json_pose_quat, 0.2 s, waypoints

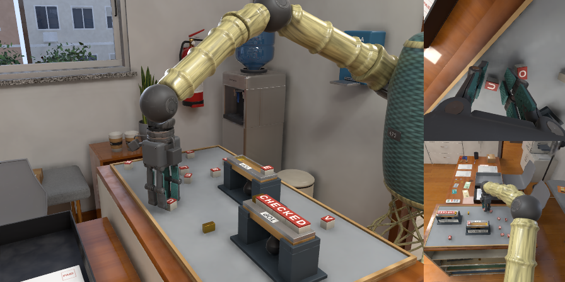R 864 129 40, 0 0 -100, -65 -76 0, 37. Camera 837 962 445, -10 -95 -31, -99 11 -1
{"arm": {"position": [0.864, 0.129, 0.040], "rotation": [0.001, 0.939, -0.345, -0.002], "gripper": 0.037}}

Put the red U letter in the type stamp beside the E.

{"arm": {"position": [0.863, 0.129, 0.040], "rotation": [0.004, 0.939, -0.345, 0.001], "gripper": 0.000}}
